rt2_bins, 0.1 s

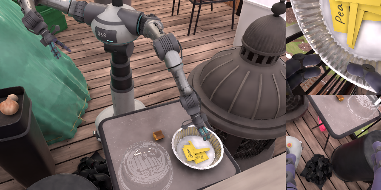R 315 -87 1004, 8 73 -67, 92 21 34, 83, tips 0 -50 96, 8 49 97, -8 49 97. L 348 554 788, 33 58 -74, -70 -37 -61, 26, tips 0 20 84, 8 -18 85, -8 -18 85. Camera 909 515 1539, -65 -27 -71, -38 92 1

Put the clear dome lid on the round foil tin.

0 128 128 128 128 128 128 0 128 128 128 128 128 128 128 128 128 126 124 136 128 128 128 174 128 128 128 128 128 128 128 128 128
